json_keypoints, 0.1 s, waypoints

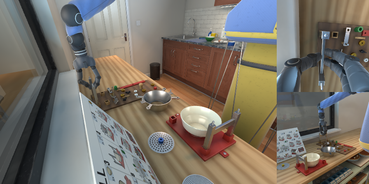R 904 -479 128, -7 1 -100, -99 10 7, 2, tips 0 -13 175, 15 11 177, -15 11 177. Base. Camera 1030 261 455, -44 -75 -49, -84 54 -6
{"arm": {"points": [911.5, -479.5, 248.1, 914.5, -479.7, 127.6, 892.9, -477.5, 129.0], "thumb": [0.0, -13.1, 175.4], "index": [15.2, 11.2, 177.2], "middle": [-15.2, 10.9, 177.4]}, "base": [0.0, 0.0, 0.000]}

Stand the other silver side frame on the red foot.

{"arm": {"points": [911.5, -478.8, 272.1, 913.6, -478.9, 151.7, 893.7, -476.9, 153.0], "thumb": [0.0, 11.5, 162.1], "index": [15.2, -7.7, 168.3], "middle": [-15.2, -7.9, 168.6]}, "base": [-0.6, -0.2, -0.001]}
